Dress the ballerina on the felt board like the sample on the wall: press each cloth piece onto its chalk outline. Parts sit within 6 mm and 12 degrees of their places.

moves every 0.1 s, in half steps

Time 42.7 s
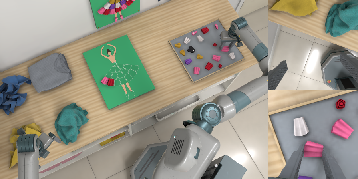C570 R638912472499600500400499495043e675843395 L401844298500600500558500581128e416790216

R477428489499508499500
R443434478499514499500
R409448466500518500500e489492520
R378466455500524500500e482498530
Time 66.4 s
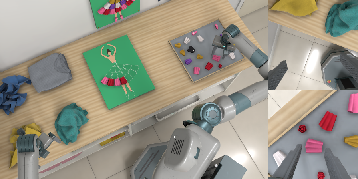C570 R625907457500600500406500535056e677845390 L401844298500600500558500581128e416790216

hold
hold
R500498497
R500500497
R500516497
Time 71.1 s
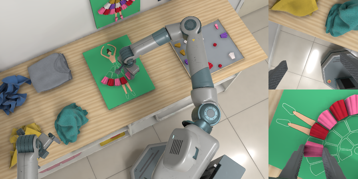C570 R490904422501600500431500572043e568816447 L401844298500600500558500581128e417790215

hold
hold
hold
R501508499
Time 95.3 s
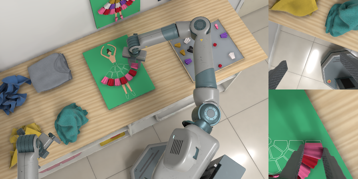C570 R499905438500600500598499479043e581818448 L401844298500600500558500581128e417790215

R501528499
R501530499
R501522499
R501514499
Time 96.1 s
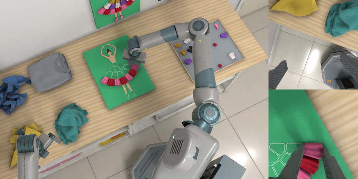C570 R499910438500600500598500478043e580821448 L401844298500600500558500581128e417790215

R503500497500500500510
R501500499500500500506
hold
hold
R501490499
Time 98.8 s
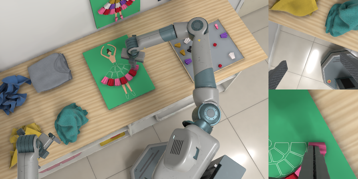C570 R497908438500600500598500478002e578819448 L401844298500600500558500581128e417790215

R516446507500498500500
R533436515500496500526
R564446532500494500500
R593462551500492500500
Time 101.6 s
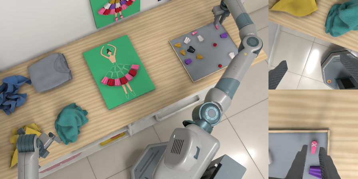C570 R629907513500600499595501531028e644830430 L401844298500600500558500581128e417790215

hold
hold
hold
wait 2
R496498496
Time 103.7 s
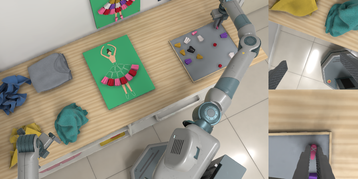C570 R629914513500600500596500529014e643830430 L401844298500600500558500581128e417790215

hold
R503498497500500500495
hold
hold
R500498497
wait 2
R500478497
R499456496
R491434489
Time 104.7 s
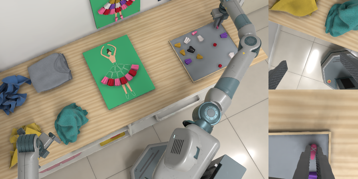C570 R629912513500600499596500529014e643830430 L401844298500600500558500581128e417790216

R477426477
R449434455e530510476
R422448431500502500500e535516473
R398466410e537518472
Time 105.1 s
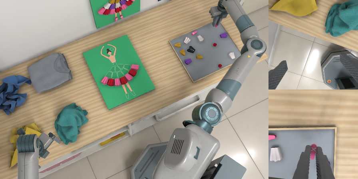C570 R622901507501600500596499529014e649831426 L401844298500600500558500581128e417790215

R381480396e528514477
R372490387e518510484
R370496384e508510491
R368498383
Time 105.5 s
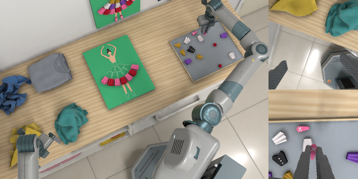C570 R602899490501600501596499528014e653834422 L401844298500600500558500581128e417790216

R368498383
R368498383
R368500383497502503500
R368500383
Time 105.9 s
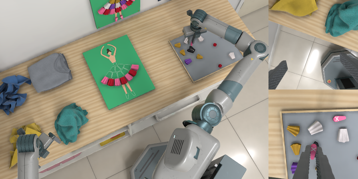C570 R581899472501600501596499528014e651832424 L401844298500600500558500581128e417790216

R368500383
R368500383
R368500383497502500500
R368498383
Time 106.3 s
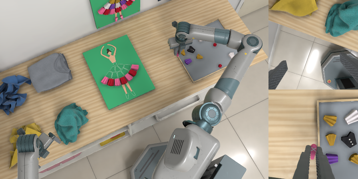C570 R559899454500600501596499527014e641828432 L401844298500600500558500581128e417790216

R368500383e384464560
R368500383e370460560
R370498384e357458556
R370498384e343456550
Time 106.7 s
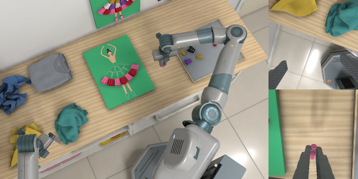C570 R537899435501600500596499527014e621822442 L401844298500600500558500581128e417790216

R371498386499502501500
R370498384
R371500386
R371500386e311474506
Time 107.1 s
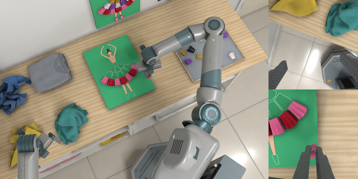C570 R516899417501600500597499526014e593816448 L401844298500600500558500581128e417790215

R372502387
R378506393
R392514404
R416524425
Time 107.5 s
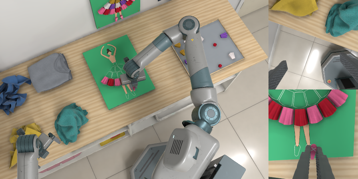C570 R495900400501600500597499526014e563814446 L401844298500600500558500581128e417790215

R443530449
R472524472
R490514487
R499504496
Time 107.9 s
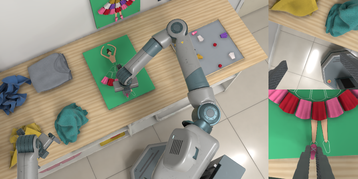C570 R487904393500600500597500526014e553816444 L401844298500600500558500581128e417790215

Re496496499
hold
hold
hold
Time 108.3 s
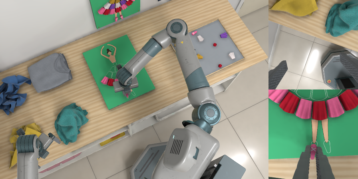C570 R487905393500600500597500526014e552815443 L401844298500600500558500581128e417790215

R503508500
R503518500
R503528500
R503530500
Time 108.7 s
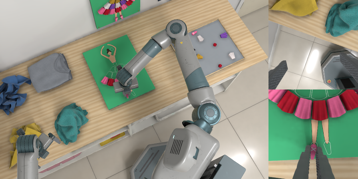C570 R487908393500600500597500526014e552817444 L401844298500600500558500581128e417790215

R503524500
R501516501
hold
R501502499
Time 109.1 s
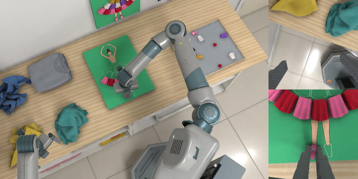C570 R487911393500600500597500526014e552819444 L401844298500600500558500581128e417790215

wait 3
R503498500
R504500501
hold
hold
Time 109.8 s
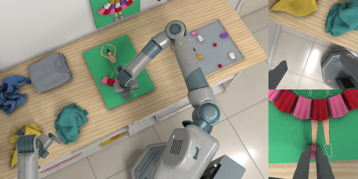C570 R488911393500600500597500526014e552819444 L401844298500600500558500581128e417790215

R504498501500500500510
R503498500500500500506
hold
R501488499
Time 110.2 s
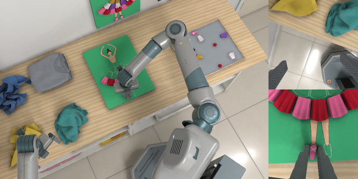C570 R488911394500600500597500526020e552819444 L401844298500600500558500581128e417790215

R501478499
R503478500
R503484497500500500491
R506494486494500497500
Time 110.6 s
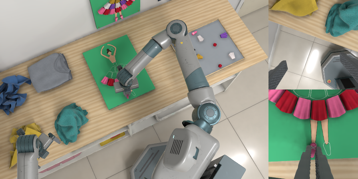C570 R488908393500600500597500526011e553818444 L401844298500600500558500581128e417790215

R508498475489500497500
R508500477
hold
R504498493
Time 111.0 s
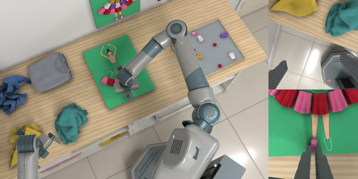C570 R489908390501600495597500526011e553819444 L401844298500600500558500581128e417790215

R503498497500500500496
hold
hold
hold
R503500500
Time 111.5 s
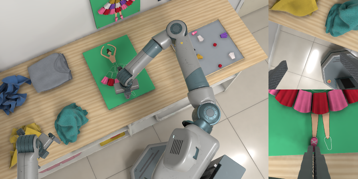C570 R489908390501600495597500526003e553819444 L401844298500600500558500581128e417790215

R503508500
R503514500
R501514499
hold
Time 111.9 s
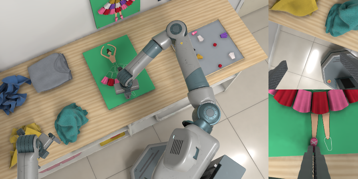C570 R489909390501600495597500526003e553820444 L401844298500600500558500581128e417790215

R501506499
hold
hold
R501488499e499488499
R503468500
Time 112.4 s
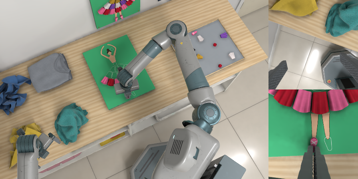C570 R489909390502600495597500526003e552819444 L401844298500600500558500581128e417790215

R514446506499504501500
R533436513499508501540
R567446527499514501540
R596462539500518500540
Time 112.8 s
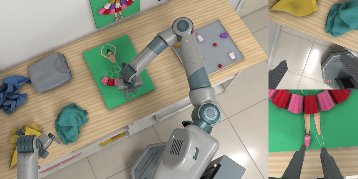C570 R495900393500600495598501521045e559814445 L401844298500600500558500581128e417790215

R625478553501524501516e647500519
R637490560500528503500e675510514
R647496565500532503500e695520502
R651500563500534503500e705530487
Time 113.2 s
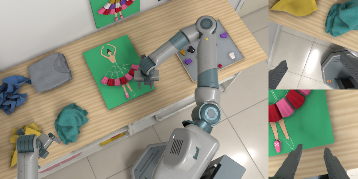C570 R517898403498600495600503505052e587815448 L401844298500600500558500581128e417790215

R651500563501536501500
R650502562503538503500
R649500563503540503500
R649500563503542503500
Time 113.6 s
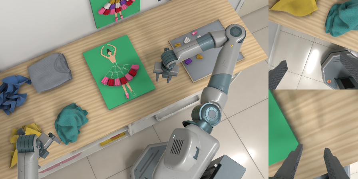C570 R542898413494600497598505483052e623823441 L401844298500600500558500581128e417790215

R650500565504544501500
R651502563503544500500
R650502565503544500500e655560375
R650500565504544501500e634562368
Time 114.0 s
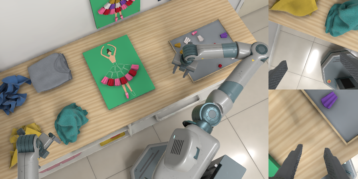C570 R566899424492600499591507459052e653833422 L401844298500600500558500581128e417790216

R650500565504544501500e616558367
R650500565504544501500e600550368
R650502565506544500500e580544377
R650500565506542500500e566534385
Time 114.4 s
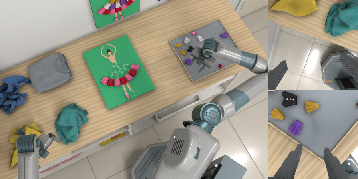C570 R591899434491600503578509438052e672843399 L401844298500600500558500581128e416790216

R650500565506542500500e552528397
R651500566506540500500e541516411
R651500566506540500500e532514422
R650500567506538500500e525510435
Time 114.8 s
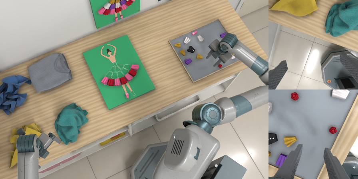C570 R615899445491599507562511422052e680847383 L401844298500600500558500581128e416790216

R650500567504536499500e518506450
R650504567504534499500e513504462
R640514563504530499500e510504470
R625524556504526499500e506506480
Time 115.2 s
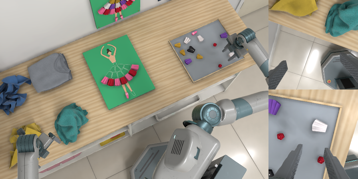C570 R639901455492599510546513412052e683848374 L401844298500600500558500581128e416790216

R593534542504518499500e501508490
R561538527503514497500e500510494
R531528514
R513514507
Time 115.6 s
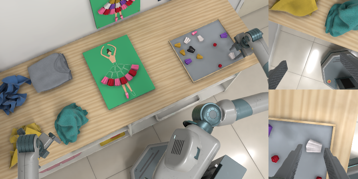C570 R649907460494599512539513409052e683850373 L401844298500600500558500581128e416790216

hold
hold
hold
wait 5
R497512497500504500500
